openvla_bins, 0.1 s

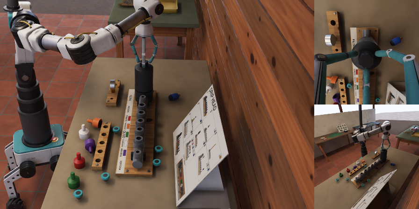R -62 -202 1714, -3 82 57, 86 31 -41, 50, tips 0 -31 199, 27 16 199, -27 16 199. Base. Camera 1024, 2 -83 -56

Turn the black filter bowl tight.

128 128 128 128 130 128 62 128 129 128 127 128 128 129 128 128 128 128 128
